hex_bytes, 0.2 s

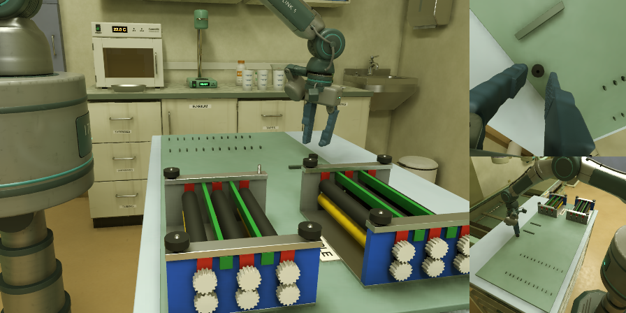R 204 231 965, -9 99 6, -80 -10 59, 34. Base. Camera 296, 0 28 96, 100 -1 0

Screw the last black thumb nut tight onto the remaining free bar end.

7EC7FC84A7FD8057E2A05800800800
